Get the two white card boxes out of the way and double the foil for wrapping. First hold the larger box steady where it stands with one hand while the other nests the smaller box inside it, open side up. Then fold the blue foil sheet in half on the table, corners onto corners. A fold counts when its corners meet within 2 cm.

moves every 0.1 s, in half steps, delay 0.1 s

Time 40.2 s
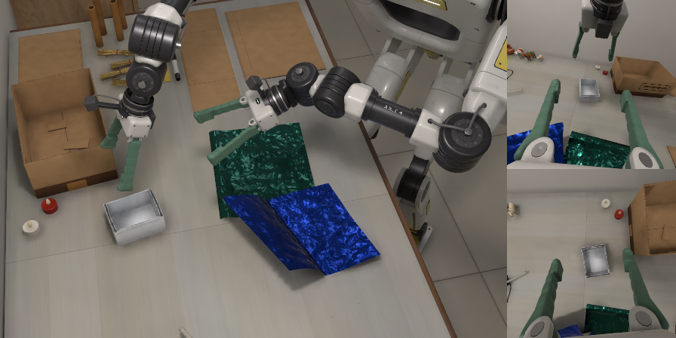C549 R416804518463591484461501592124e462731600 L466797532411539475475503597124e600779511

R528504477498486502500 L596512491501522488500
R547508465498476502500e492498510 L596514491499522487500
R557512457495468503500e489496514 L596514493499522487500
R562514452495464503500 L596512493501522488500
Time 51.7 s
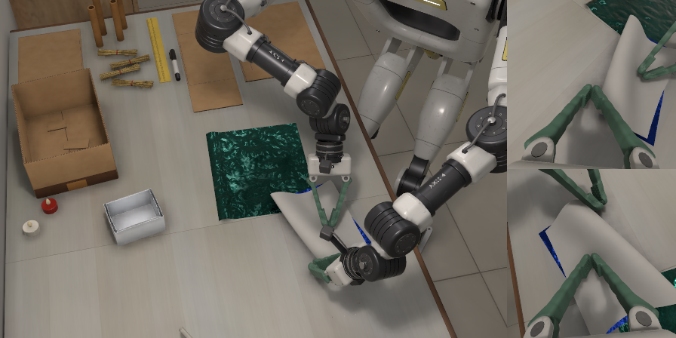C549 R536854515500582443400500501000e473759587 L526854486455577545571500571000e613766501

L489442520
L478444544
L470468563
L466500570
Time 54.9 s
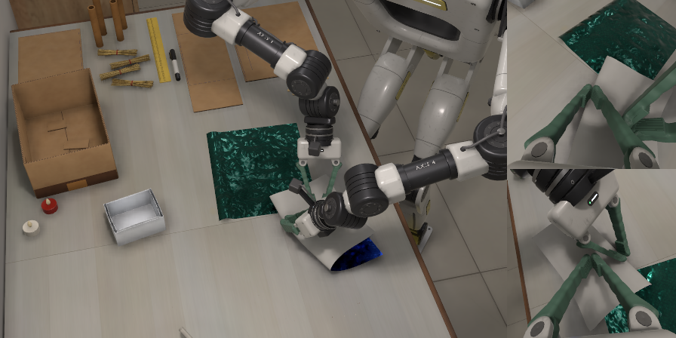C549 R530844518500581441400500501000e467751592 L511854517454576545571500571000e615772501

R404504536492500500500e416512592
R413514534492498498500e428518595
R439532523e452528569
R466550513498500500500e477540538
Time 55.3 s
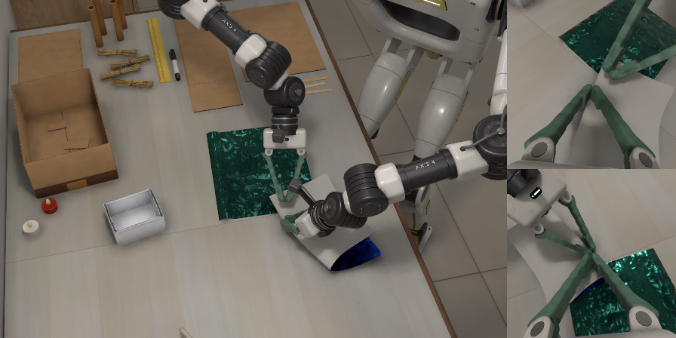C549 R508844526500577436400500500000e450752610 L511854517454577545571500571000e615772501

R489556504e493542515
R496548499e501534504
R500530500
hold
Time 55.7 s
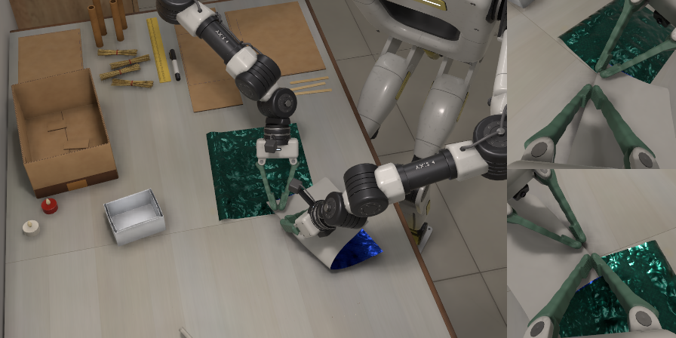C549 R506854527500577436400500500000e447760615 L511854517454577545571500571000e615772501

R500508500500500500500
hold
hold
hold
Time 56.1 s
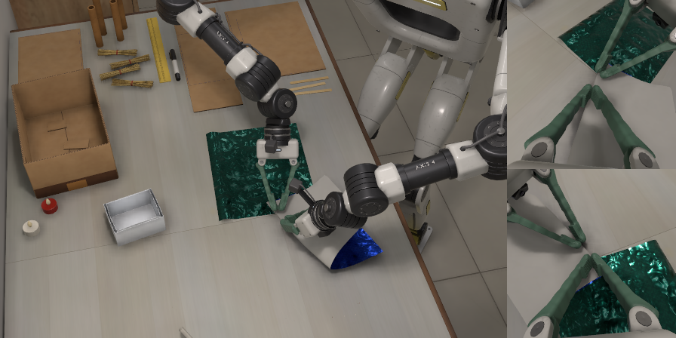C549 R506854527500577436400500500000e447761615 L511854517454577545571500571000e615772501

hold
hold
hold
R500492500 L502478500
R500474500500500500510 L502450498500500500521
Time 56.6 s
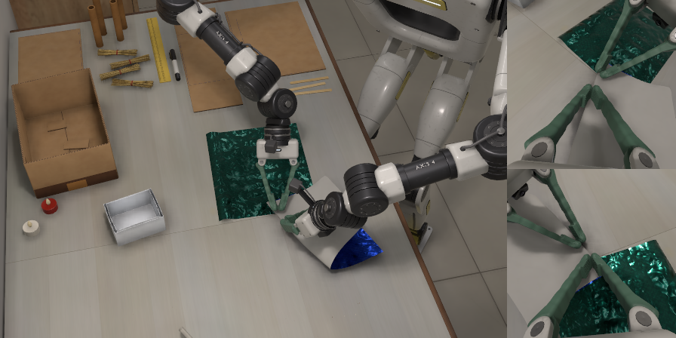C549 R506854527500577436400500500000e447761616 L511854517454577545571500571000e615772501

R500456500 L508432490
R500452500500500500526 L516432485500502500540
R500462500 L520442482500502500537
R500474500502500500540 L519454480500500500540
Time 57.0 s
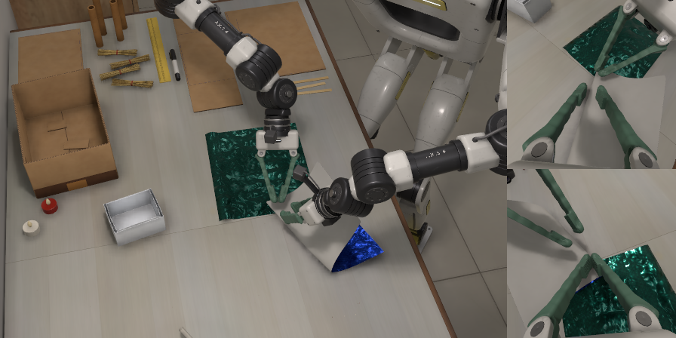C549 R506846528500576435400500500000e446756616 L513842515454577545571501571020e619765498

R500480498500500500540 L521462480500500498533
R500480498500500500540e501476496 L521464478500500498540
R500482502500500500539e503478497 L521464480502500500527
R500480500500500500539e500484500 L521464480502500500535
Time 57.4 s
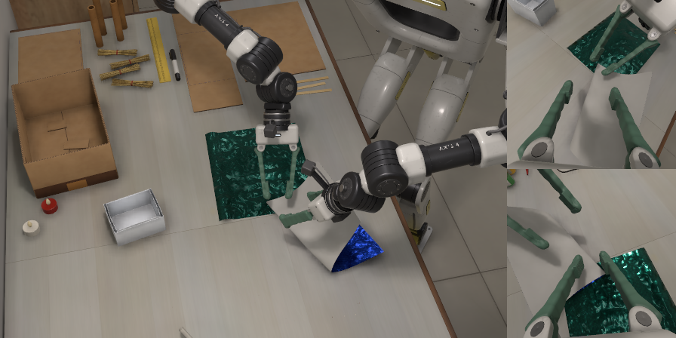C549 R506841527500576436400500500041e446752616 L518832510455577545571500571084e624759496

R500482500 L521466478
R500484498500500500517 L519466480500502500526
R500488500 L516472483
R500490500 L513478489
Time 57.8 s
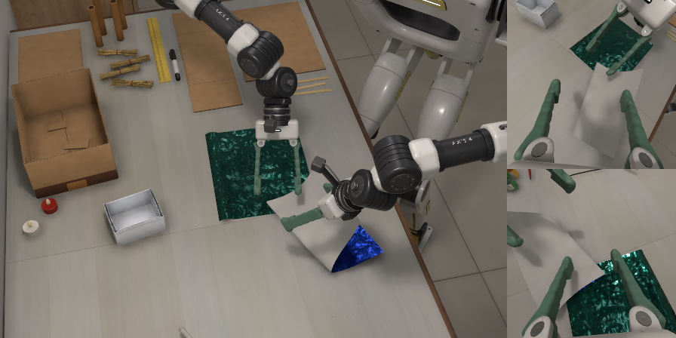C549 R506837527500576436400500500080e446749616 L522825506454577545571500571124e627755494

hold
L502498498
hold
hold
hold
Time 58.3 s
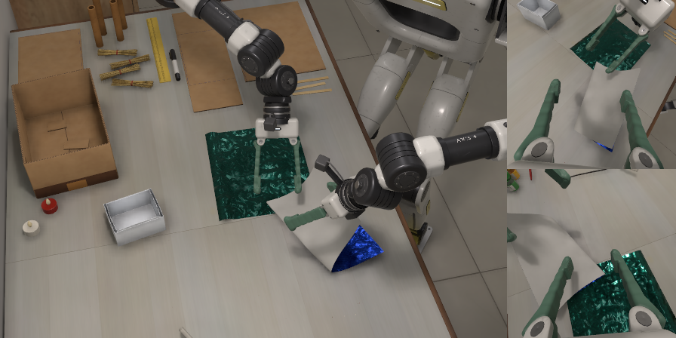C549 R506836527500576436400500500080e446748616 L523822505455577545571500570124e629753494

hold
R509496496502500500496 L506494483500498500488
R519490490502500500487 L514488464500494500467
R529484482504500501500 L524480446502492502500
R536482477504500499476 L533478436502492502460
R543484473506500499500 L546484432502492502460
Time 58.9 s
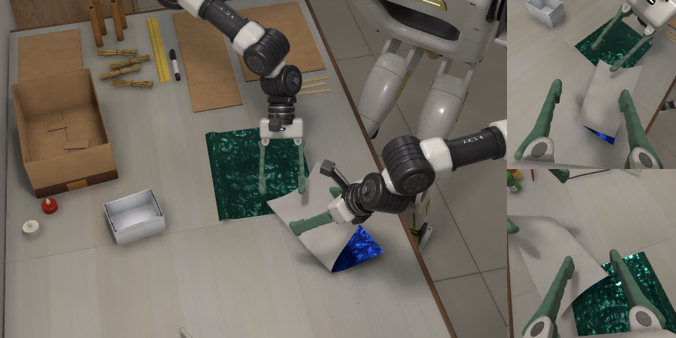C549 R509834525500577437400500500070e449746611 L526820498453576544568500573113e631751493

R546490469506500501487 L557496437502490502460
R550498468506500501500e549484443 L573512449503488503470
R548506468506498501487 L585526459503488503474
R543508471 L590536473502488502500
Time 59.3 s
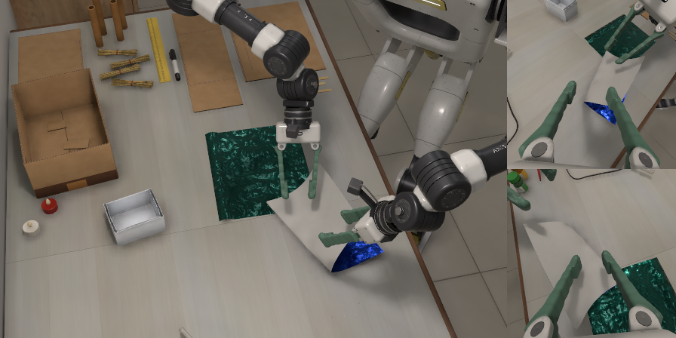C549 R519832519500580440400500500044e459743600 L538819485448575542563500578057e642751492

R536508475504500499494 L587542485501488504495
R527508481 L580552510503488503500
R520504486 L567558531503488503500
R512502494 L542562548503488503500
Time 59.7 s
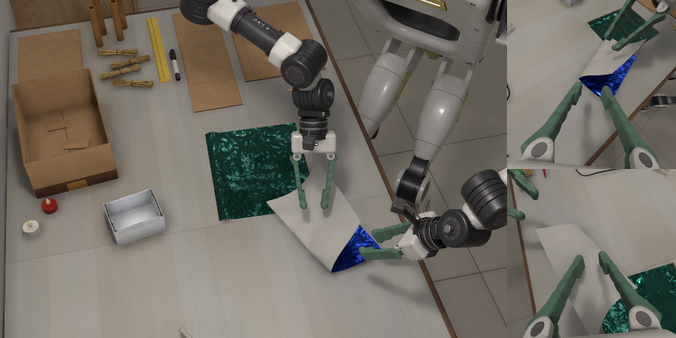C549 R527834514501582443400500499030e466743593 L557828482443573538555501583040e664758492

L518558557502490502500
L488548553502494502500
L468534542
L460526532
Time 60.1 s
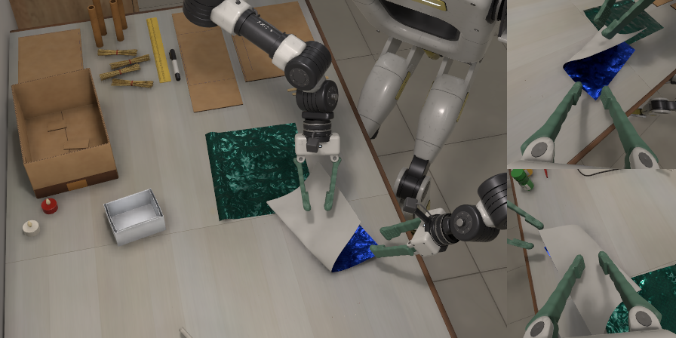C549 R528834513501582442400500499030e468744592 L561840493439571534549500587040e676768496

L462518524
R500500500 L477508513
hold
hold
